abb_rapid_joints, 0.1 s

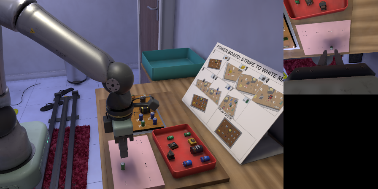R joints 41 12 15 112 -3 56 -25, 425 -199 104, 0 0 -100, 0 -100 0, 24. Torso joints 341. Base. Camera 381 -693 561, 17 85 -49, 98 -21 -1
MoveAbsJ [40.8,12.0,15.0,112.2,-3.3,56.3,-24.5], vmax, fine, tool0;
g_MoveTo 24.1;
Set_torso [341.1];
Set_base [0.0,0.0,0.0];

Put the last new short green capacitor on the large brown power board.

MoveAbsJ [40.9,12.5,14.7,113.2,-3.6,55.0,-24.6], vmax, fine, tool0;
Set_base [0.0,0.1,0.0];
